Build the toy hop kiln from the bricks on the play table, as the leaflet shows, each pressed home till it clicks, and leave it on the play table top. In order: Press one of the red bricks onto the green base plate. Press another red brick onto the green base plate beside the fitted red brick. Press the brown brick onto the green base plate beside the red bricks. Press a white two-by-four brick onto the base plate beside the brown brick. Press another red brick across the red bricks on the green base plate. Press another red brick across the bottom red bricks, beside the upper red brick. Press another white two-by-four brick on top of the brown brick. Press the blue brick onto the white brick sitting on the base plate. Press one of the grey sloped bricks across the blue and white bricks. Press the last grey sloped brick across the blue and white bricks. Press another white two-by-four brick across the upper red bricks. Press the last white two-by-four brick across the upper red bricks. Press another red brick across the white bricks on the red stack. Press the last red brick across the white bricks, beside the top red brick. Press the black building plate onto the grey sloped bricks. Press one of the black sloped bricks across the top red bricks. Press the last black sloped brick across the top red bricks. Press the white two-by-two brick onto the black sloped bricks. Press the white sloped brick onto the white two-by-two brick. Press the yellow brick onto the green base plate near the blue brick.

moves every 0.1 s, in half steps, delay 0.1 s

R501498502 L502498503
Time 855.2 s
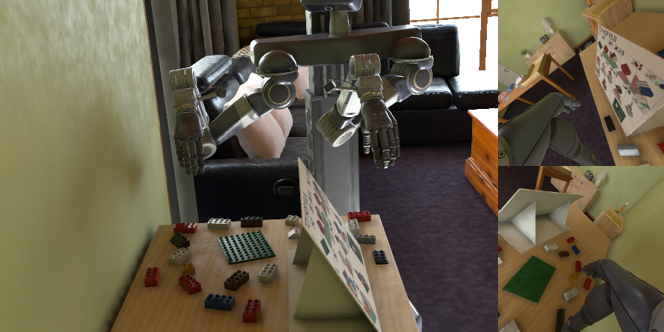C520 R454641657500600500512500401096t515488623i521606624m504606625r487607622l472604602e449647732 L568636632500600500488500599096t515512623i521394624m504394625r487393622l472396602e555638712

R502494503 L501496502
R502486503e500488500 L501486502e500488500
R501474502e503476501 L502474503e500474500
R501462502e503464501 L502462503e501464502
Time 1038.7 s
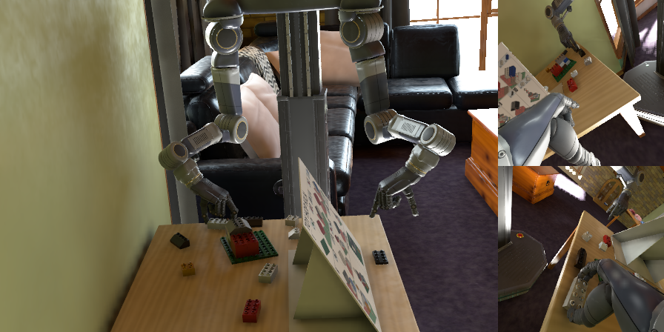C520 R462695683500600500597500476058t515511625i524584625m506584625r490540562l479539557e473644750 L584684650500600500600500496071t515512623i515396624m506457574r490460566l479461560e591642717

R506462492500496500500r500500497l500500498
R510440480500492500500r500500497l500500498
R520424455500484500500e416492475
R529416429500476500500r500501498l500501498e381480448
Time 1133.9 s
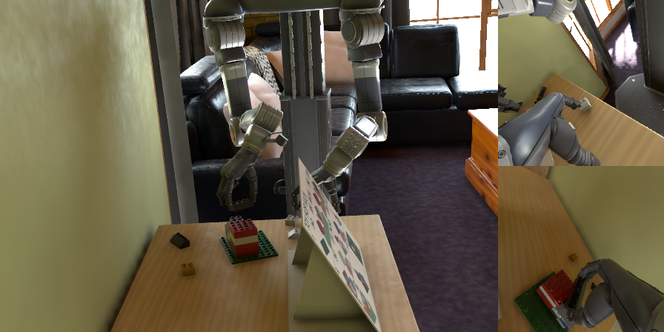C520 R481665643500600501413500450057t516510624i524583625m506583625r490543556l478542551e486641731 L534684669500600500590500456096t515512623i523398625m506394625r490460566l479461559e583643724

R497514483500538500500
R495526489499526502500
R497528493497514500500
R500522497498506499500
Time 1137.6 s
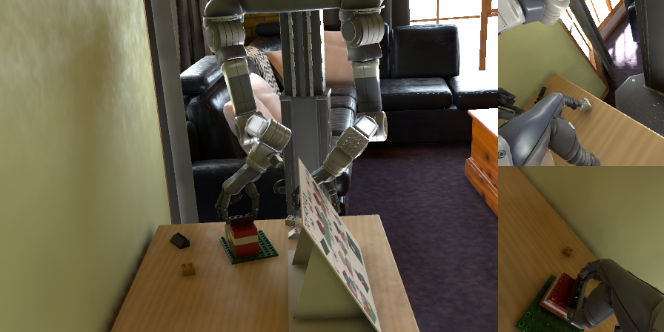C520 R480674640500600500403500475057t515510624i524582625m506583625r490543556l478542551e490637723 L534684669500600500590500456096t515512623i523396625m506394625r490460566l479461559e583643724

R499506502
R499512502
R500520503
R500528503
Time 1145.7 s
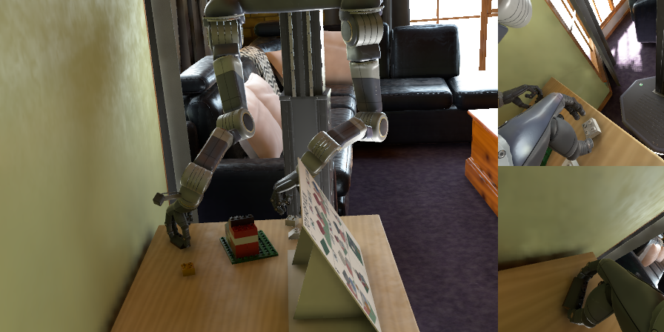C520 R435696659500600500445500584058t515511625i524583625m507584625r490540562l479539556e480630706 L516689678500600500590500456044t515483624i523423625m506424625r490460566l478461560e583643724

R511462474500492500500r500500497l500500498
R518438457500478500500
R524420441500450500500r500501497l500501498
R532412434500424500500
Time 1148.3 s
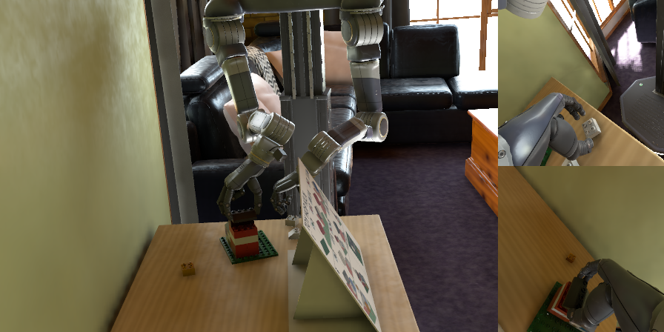C520 R482669633500600500403500475058t515511625i524583625m507583625r490543556l478541551e493633716 L516689678500600500590500456044t515483624i523423625m506424625r490460566l478461560e583643724

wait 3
R499506502500502500500
R498514503
R498518503500502500500
R498518503
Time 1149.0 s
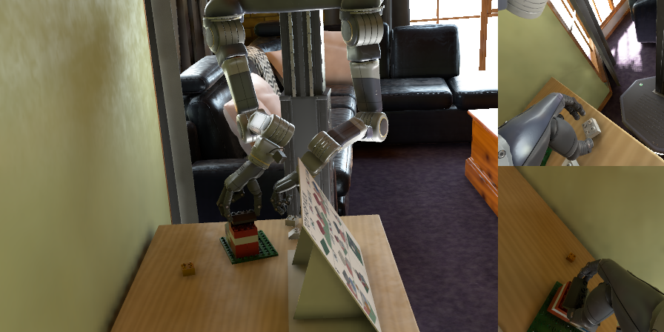C520 R482670633500600500403500476058t515511625i524583625m507583625r490543556l478541551e493633716 L516689678500600500590500456044t515483624i523423625m506424625r490460566l478461560e583643724

R499514504
R499510504
hold
R499502502
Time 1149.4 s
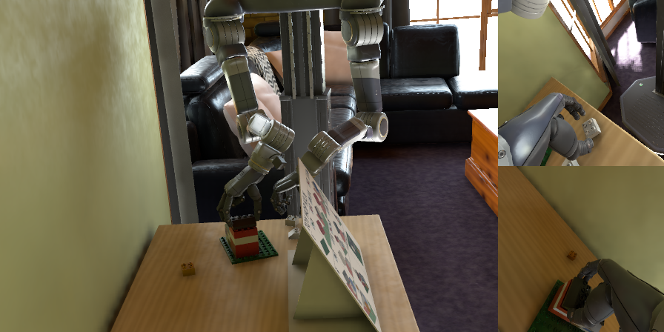C520 R482674633500600500403500476058t515511625i524583625m507583625r490543556l478541551e492634716 L516689678500600500590500456044t515483624i523423625m506424625r490460566l478461560e583643724

R500502503
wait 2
R502500501
hold
R500500500
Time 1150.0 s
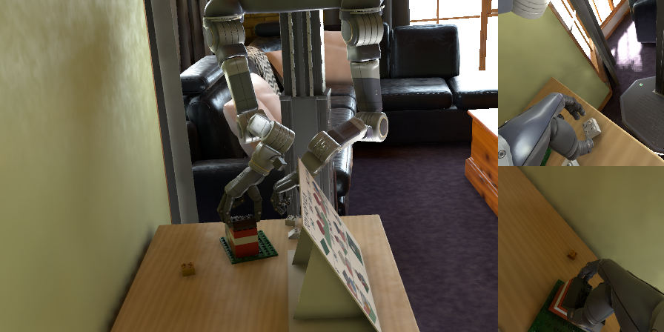C520 R482674633500600500403500476058t515511625i524583625m507583625r490543556l478541551e492634716 L516689678500600500590500456044t515483624i523423625m506424625r490460566l478461560e583643724

R499504502
R499510502
R500520503
R500528503
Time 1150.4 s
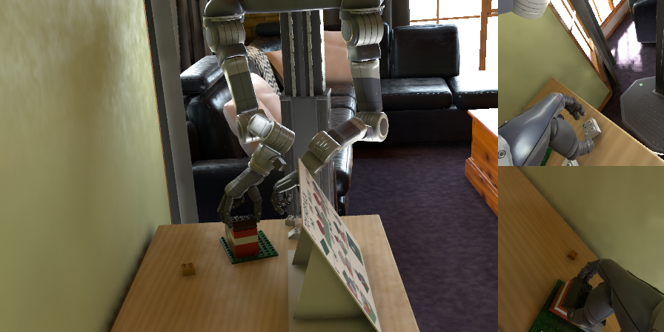C520 R482675633500600500403500476057t515511625i524583625m507583625r490543556l478541551e492634716 L516689678500600500590500456044t515483624i523423625m506424625r490460566l478461560e583643724

R499534504
R498536503
R499534504
hold
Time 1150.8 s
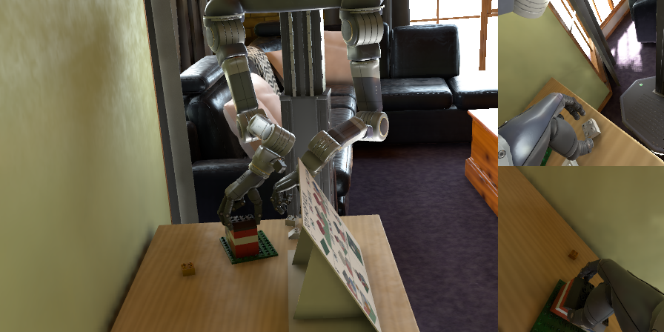C520 R482676633500600499403499476057t514510624i524582625m507582624r490543556l478541551e492634716 L516689679500600500590500456044t515483624i523423625m506424625r490460566l478461560e583643724

hold
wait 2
R499518504t501519498i499491500m500492499 L500502500
R499510504t500499500i500499500m500499500 L499506502500498500500
R499504504t500499500i500501500m500501500 L499512502
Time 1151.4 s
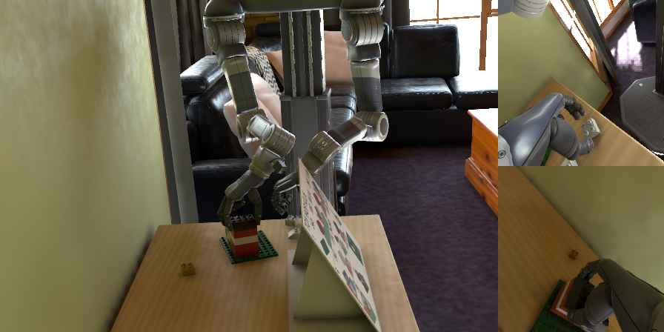C520 R482676633500600499403500476058t514509624i524583625m507583624r490543556l478541551e492634716 L516689679500600500590500456044t515483624i523423625m506424625r490460566l478461560e583643724

R501500506t500498500i500502500m500502500 L499518504
R502494504t500497500i500504500m500503500 L501520506
R502492504t500493499i500508500m500508500r500499502l500499502 L501518506t500496500i500504500m500503500
R500486503t500493500i500508500m500509501r500500504l500499504 L500512503t500495500m500504500
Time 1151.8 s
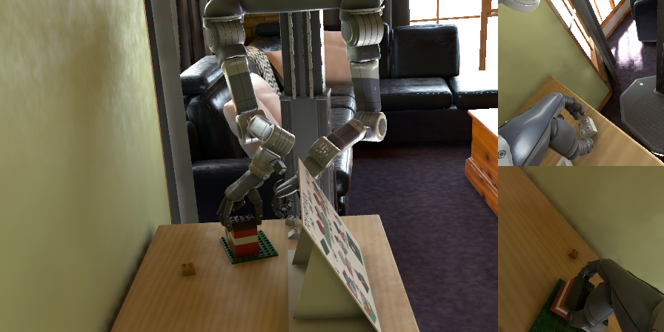C520 R482676633500600500403500476066t514506624i524587625m507586624r490543556l478541551e492634717 L516694679500600500590500457044t515483624i523424625m506424625r490460566l478461560e582643726

R499480502t501505500i500494500m500495501r500498509l501498508 L500508500i500504500m500504500
R499470502t501513500i500487500m500488500r500498508 Lt500496500i500504500m500504500
R496462502500498500500i500487500m500488500 Lt500497500i500504500m500504500
R489470505500488500500t500504500i500495500 Lt500497500i500504500m500504500
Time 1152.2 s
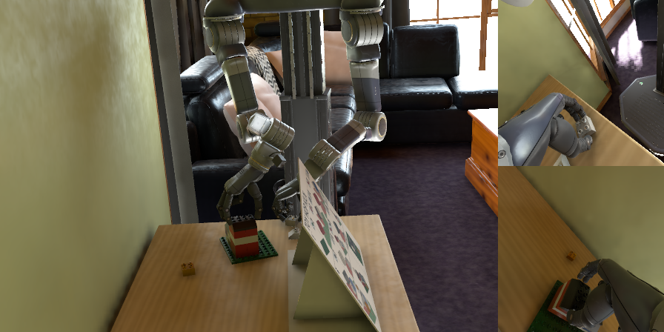C520 R482671633500600500403500476056t515511624i524581625m507582625r490540565l479539559e492634716 L516695679500600500590500457033t515477624i523429625m506430625r490460566l478461560e582643726

R479486505499476502500t500503500i500497500m500496500 Lt500497500i500504500m500504500
R463496508499460502500t500503500 Lt500501500i500504500m500504500
R449498510500446500500t500504500 Lt500494499i500502500m500502500r500500499l501500499
R440500512500438500500t500506500i499496500m499496500r500500499l500500499 Lt501480495i499507498m500507497r500500497l501500497
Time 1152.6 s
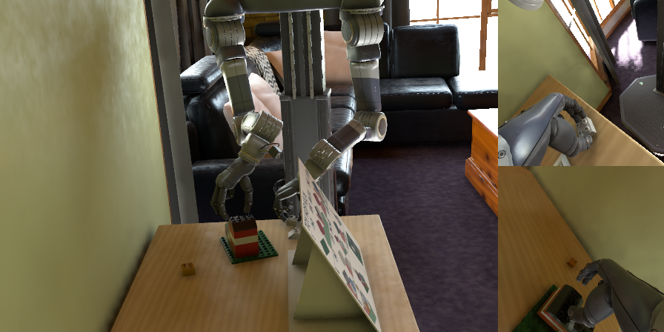C520 R476668634500600500411500454047t515515624i524577625m507577625r490540566l479539560e488637721 L516695679500600500590500456029t515478624i524433625m506433625r490460566l478461560e582643726

R438500512500434500500t500502500i500499500m500499500r500499500l500500499 Lt503468489i498512496m500512495
R435500513500432500500r500500501l501500500 L500494503t503468488i498515495m500514494r500500497l501500497
R435502513500430500500i500502500r500500501l500500501 L499484502t503468488i498517495m499516494r500500497l501500497
R436510514500430500500t500499500m500501500 L497462498500496500500m499517493r500500497
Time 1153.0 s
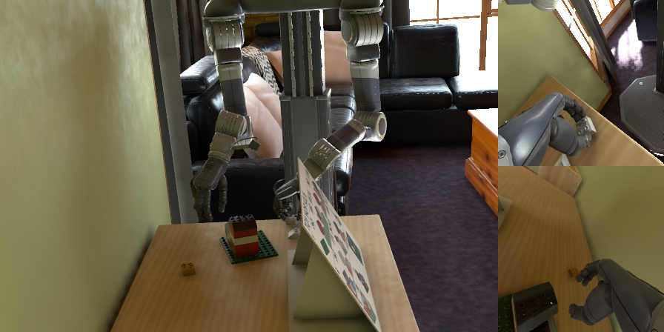C520 R462668636500600500445500416043t515518624i524575625m507576625r490540566l479539559e480641732 L516694679500600500590500456026t515473624i523433625m506433625r490460563l479461557e582643726

R438522512500430500500 L491440489500494500500r500500497l500500498
R438538512500432500500 L478424469500486500500m500516493r500500497l500500498
R440552512499434502500 L461414451500476500500e527490406
R450554509497444500500 L447410433500468500500r499499498l500499498
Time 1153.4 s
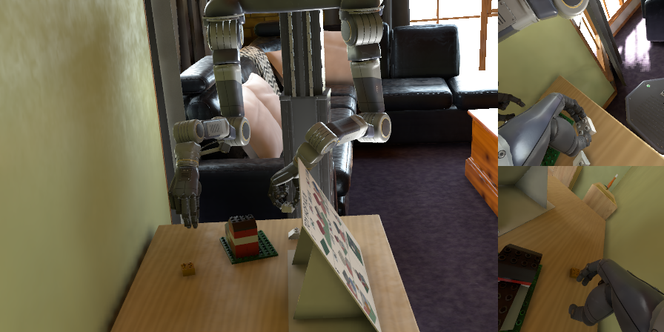C520 R447675639500600501494501400044t515517624i524576625m507576625r490540567l478539560e476642734 L512680674500600500593500464026t515474624i523433625m506433625r491460559l479461554e584643720

R461548507497456500500 L435414422500462500500
R477532505499472502500 L430430419502460501500
R492516504500486500500 L430450419500460503500r500499499l500499499
R499504502 L433472421499460502500
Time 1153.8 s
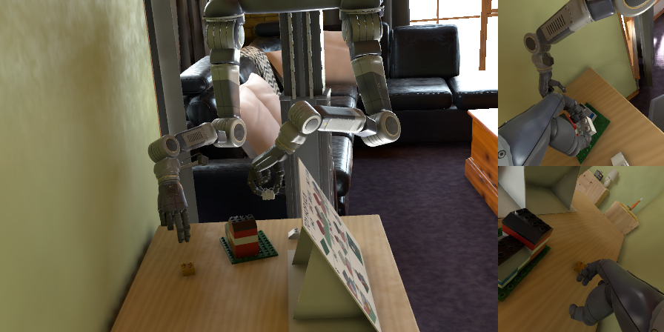C520 R440684640500600500522500403044t515517624i524576625m507577625r490540567l478539560e472641729 L498663656501600501600499491026t515474624i523433625m507433625r490459557l479460552e584637694

R500500503 L440490426499462502500
L452502437499468502500r500499499l500499499
L463508449499476502500
L475518463497482500500
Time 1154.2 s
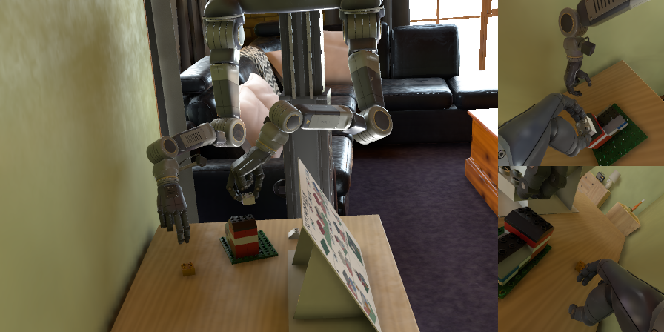C520 R439684640500600500523500403044t515517624i524576625m507577625r490540567l478539560e472641729 L485661641500600501599500517026t515474624i523433625m507433625r490458556l478459551e576630682

L485528477498488499500
L495528489500494500500
L500518497
hold
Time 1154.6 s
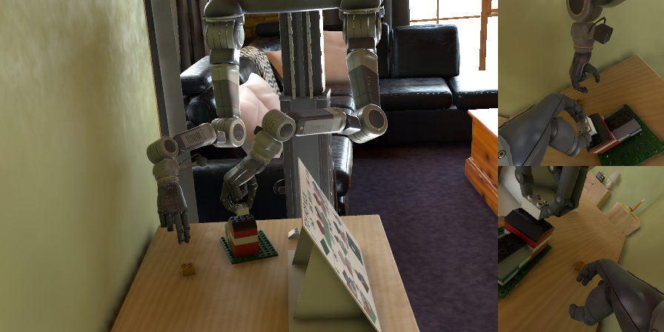C520 R440684640500600500523500403044t515517624i524576625m507577625r490540567l478539560e472641729 L481666636500600501597500524026t515474624i523433625m507433625r490458556l478458551e572628680

L502502501
hold
hold
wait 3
L500506503
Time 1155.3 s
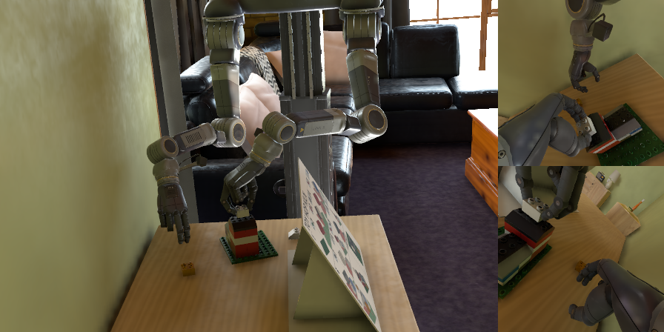C520 R440684640500600500523500403044t515517624i524576625m507577625r490540567l478539560e472641729 L481666636500600500597500524026t515474624i523433625m507433625r490458556l478458551e572628680

L500510503
L502510501
hold
L502502501
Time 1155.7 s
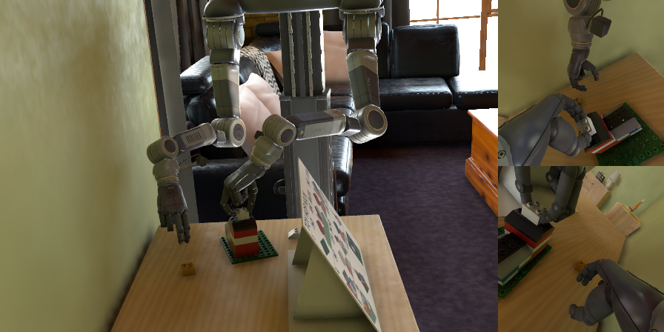C520 R440684640500600500523500403044t515517624i524576625m507577625r490540567l478539560e472641729 L481668636500600500597500524026t515474624i523433625m507433625r490458556l478458551e572629681

Lt504468487r500499500
hold
L503500502
L502500504
hold
L500504503
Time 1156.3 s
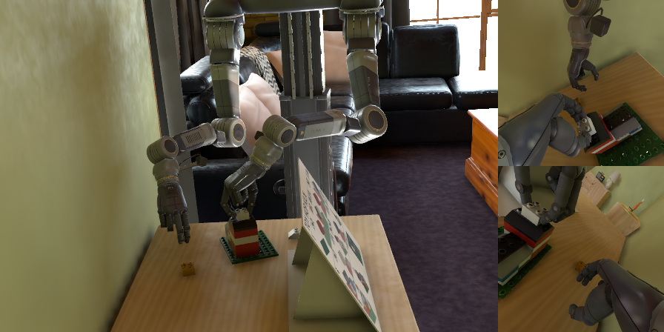C520 R440685640500600500523500403044t515517624i524576625m507577625r490540567l478539560e472641729 L481669636500600500597500524025t515474624i523433625m507433625r490457556l478458551e572629681

L502508501
L502514501
L502518501
L502520501
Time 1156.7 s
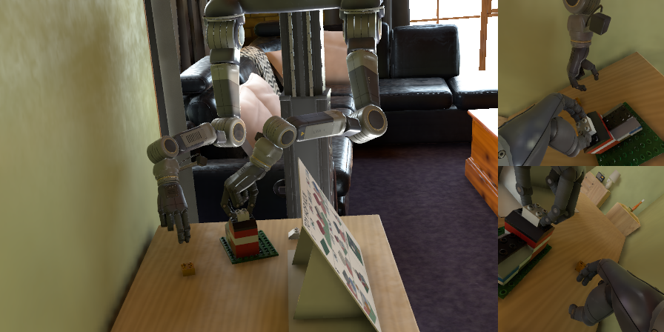C520 R440684640500600500523500403044t515517624i524576625m507577625r490540567l478539560e472641729 L481670636500600500597500524025t515474624i523433625m507433625r490457556l478458551e572629681

L500520503
hold
hold
L503520502
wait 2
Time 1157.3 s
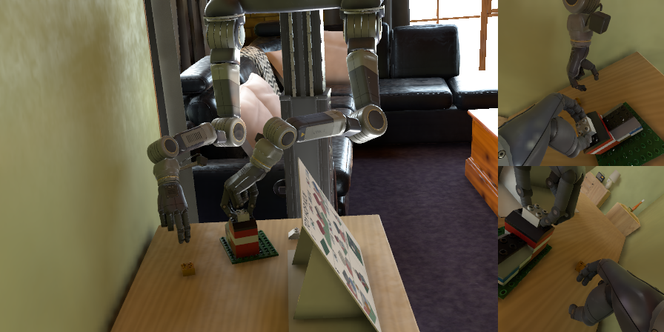C520 R440684640500600500523500403044t515517624i524576625m507577625r490540567l478539560e472640729 L481670636499600500597501524025t515475624i523434625m507434624r490457556l478458551e572629681

L503512502t501482496i499508498m499507498
L503506502t500499500i500501500m500501500
L502504501t500502500i500499500m500499500
L503500502t500502500i500497500m500498500
L502496504t500503500i500496500m500496500
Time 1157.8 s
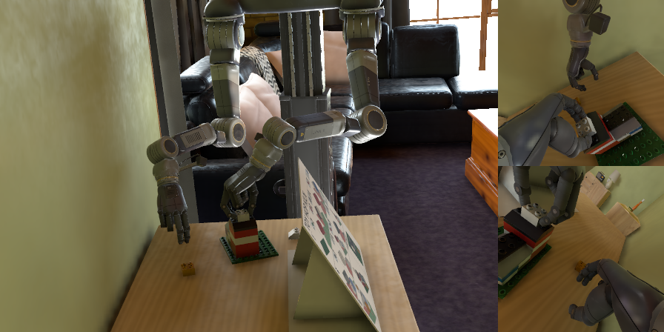C520 R439685640500600500523500403044t515517624i524576625m507577625r490540567l478539560e472641729 L481670636500600500597500524029t515477624i523433625m507433625r490457556l478458551e572629681

L502494504t500507500i500492500m500492500r500501502l500501501
L502486504t500505500r500500504l501502505
L502480504499498502500r500502506l500501504
L505474518500488500500m500498501r500501503l501502504e509502504
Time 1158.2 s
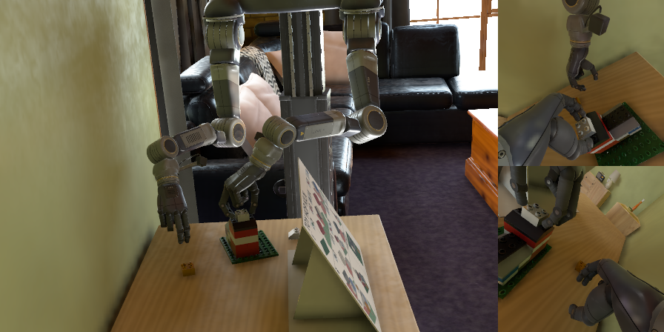C520 R440684640500600500523500403044t515517624i524576625m507577625r490540567l478539560e472641729 L481669637500600500597500524042t515482624i523425625m507425625r490458558l478460552e572629681

R502498501 L510472539500478500500r500500502l500501504
L517482563500462500500r500500502l501501504
L526496582500446500500l500500503
L534510583498436499500r500500502
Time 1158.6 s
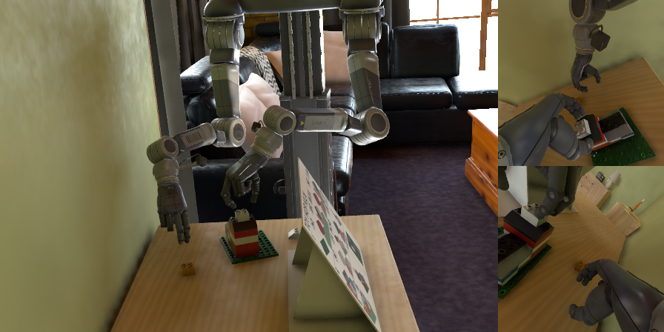C520 R440684640500600500523500403044t515517624i524576625m507577625r490540567l478539560e472640729 L482664642500600500593500536044t515483624i523424625m507423625r490458562l478461557e575633687

L545522571500432497500r500500502
L559540552501432498500
L572560529500432500500r500501501
L583574507498432499500
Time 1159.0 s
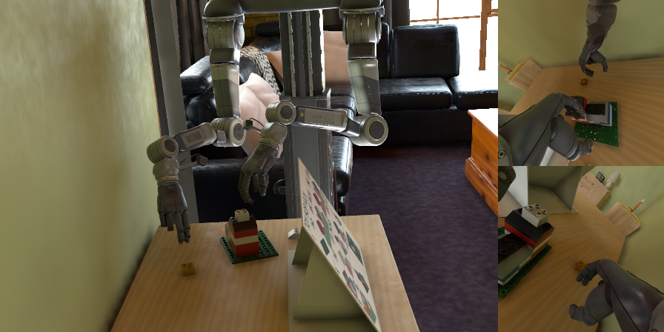C520 R440684640500600500523500403044t515517624i524576625m507577625r490540567l478539560e472640729 L493669659500600500560500580044t515483624i523424625m507423626r490459565l478461559e578642709

L589578492500436497500r500501501
L582568484501446498500
L568552484500458500500
L542532488498474499500
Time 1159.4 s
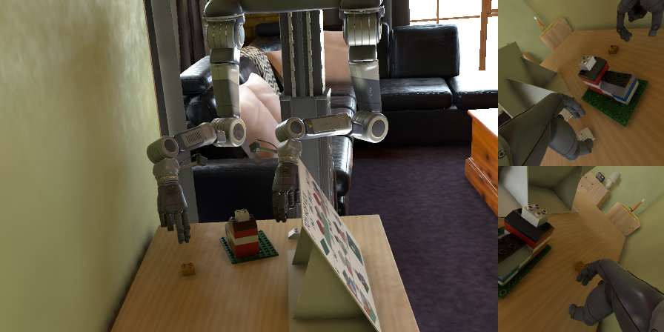C520 R440684640500600500523500403044t515517624i524576625m507577625r490540567l478539560e472640729 L511684659500600500517500599044t515483624i523424625m507423626r490460566l478461559e582643727

L519516494500488497500
L507506497
L502502501500500500500
hold
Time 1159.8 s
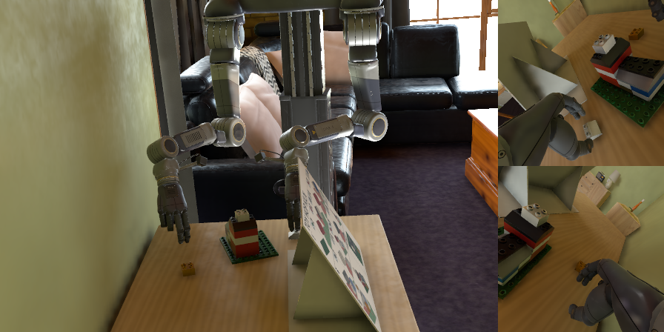C520 R440684640500600500523500403044t515517624i524576625m507577625r490540567l478539560e472640729 L517689656500600500504500600044t515483624i523424625m507423626r490460566l478461559e582643729

L502498501
hold
hold
L500502503
L500506503
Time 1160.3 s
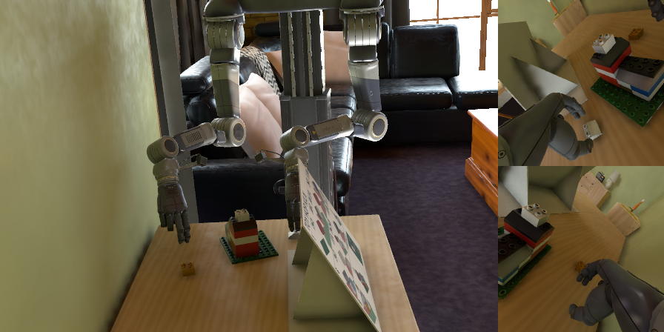C520 R440684640500600500523500403044t515517624i524576625m507577625r490540567l478539560e472640729 L517689656500600500504500600044t515483624i523424625m507423626r490460566l478461559e582643729

L500514503
L503520502
L503524502
L502524501t500496500i500504500m500505500
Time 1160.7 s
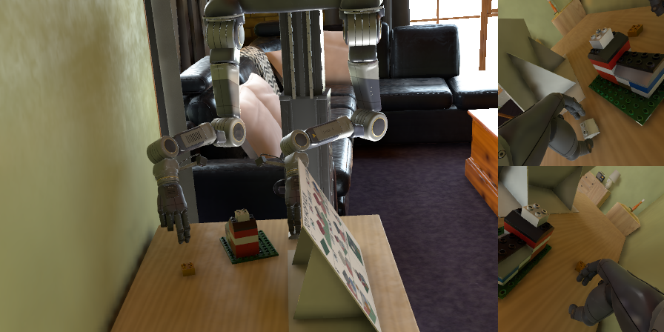C520 R440684640500600500523500403044t515517624i524576625m507577625r490540567l478539560e472640729 L517693657500600500504500600044t515483624i523424625m507423626r490460566l478461559e582643730

L500516503t500495500i500505500
L500506503m500506500
L502502501t500496500i500505500m500506500
Li500504500m500506500
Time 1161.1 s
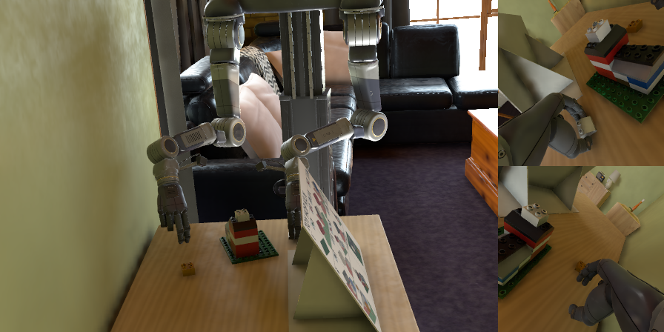C520 R440684640500600500523500403044t515517624i524576625m507577625r490540567l478539560e472640729 L517696657500600500504500600034t515479624i523429625m507430626r490460566l478461559e582643730

Lt500497500i500505500m500506500
Lt500501500i500505500m500501499
Li500505500
Lt501487498i500504499m499507498r500500499l501500499
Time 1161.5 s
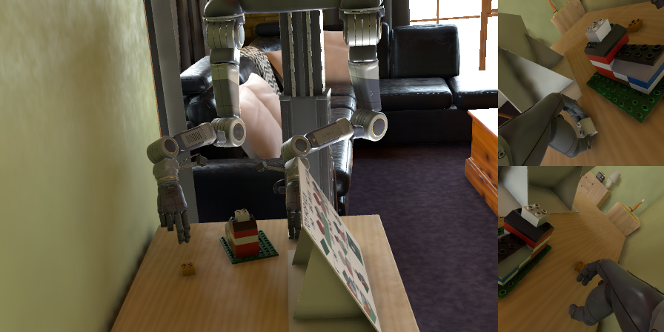C520 R440684640500600500523500403044t515517624i524576625m507577625r490540567l478539560e472640729 L517696657500600500504500600030t515479624i524434626m507434625r490460566l478461559e582643730

Lt502473493i499509497m499513496r500500497l501500497
L499498502t503464487i498514494m499516493
L495494504500504500500t503466488m499516493r500500497l501500497
L485484507500510500500t503466487i498516494m499518492r500500497
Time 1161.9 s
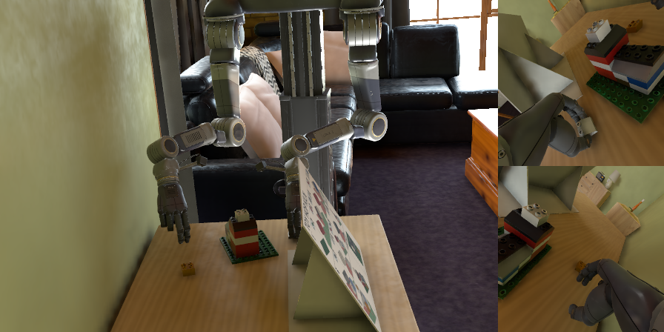C520 R440684640500600500523500403044t515517624i524576625m507577625r490540567l478539560e472640729 L516696657500600500505500600026t515475624i524435625m506435625r491460563l479461557e582643730

L461462514500524500500i498516495l500500498
L436440518500540500500r500500497l500500498
L418422516500556500500
L411412508500566500500r499500497l500499498
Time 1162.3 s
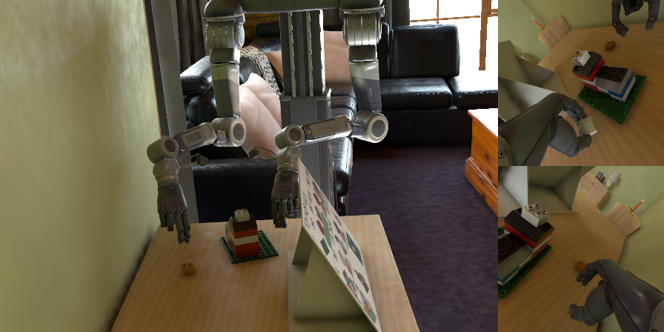C520 R440684640500600500523500403044t515517624i524576625m507577625r490540567l478539560e472640729 L506686660501600500528500596025t515475624i524434625m506435625r491460560l479461554e582643726

L416408490502570501500e479488395
L429408469502572501500e478476379
L446412445502568501500r500499499l500499499e478462375
L459424430502566501500
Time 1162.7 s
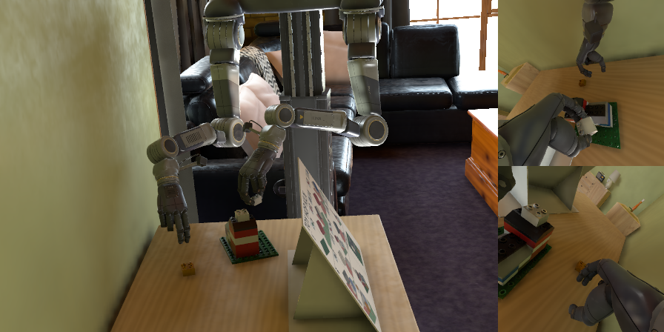C520 R440684640500600500523500403044t515517624i524576625m507577625r490540567l478539560e472641729 L488666655501600500573499568025t515475624i524434625m506435625r490460558l479460552e577640704

L474450426500558503500
L485476428500546503500r500499499l500499499
L492504443500534503500
L496524460500522503500
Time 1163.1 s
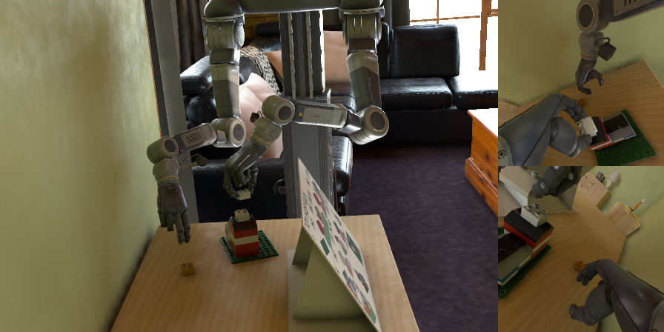C520 R440684640500600500523500403044t515517624i524576625m507577625r490540567l478539560e472641729 L482657640501600500594499534025t515475624i524434625m506435625r490459557l478459551e573630682

L498526479499512502500r500498499
L501518491499506502500
hold
L502502501
